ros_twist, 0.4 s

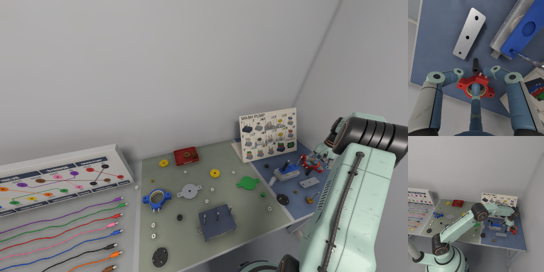R 309 -550 99, -1 0 -100, 100 -1 -1, 33, tips 0 -24 147, 21 12 147, -22 12 147. Base. Camera 52 182 700, 73 -24 -64, -32 -95 0

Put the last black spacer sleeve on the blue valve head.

twist: {linear: {x: -0.001, y: -0.003, z: -0.023}, angular: {x: 0.00, y: 0.00, z: 0.00}}
gripper: {position: 0.033}
thumb: {thumb_x: 0.000, thumb_y: 0.000, thumb_z: 0.000}
index: {index_x: 0.000, index_y: 0.000, index_z: 0.000}
middle: {middle_x: 0.000, middle_y: 0.000, middle_z: 0.000}
cmd_vel: {linear: {x: 0.000, y: 0.000}, angular: {z: 0.000}}
